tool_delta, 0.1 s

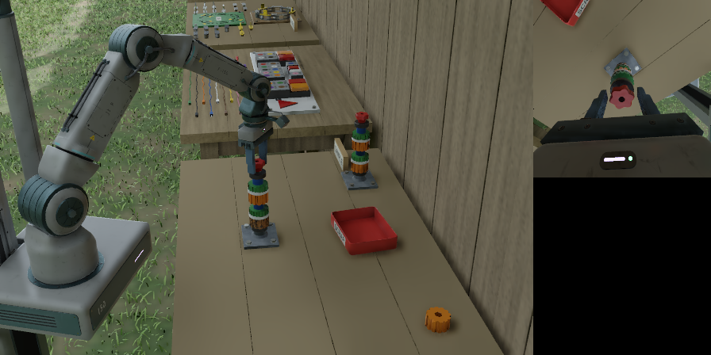R -45 770 1576, 1 100 1, -47 1 -88, 54. Base. Camera 1006, -1 46 89, 100 3 0

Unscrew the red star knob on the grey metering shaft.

R500501500499500557500 B500500500
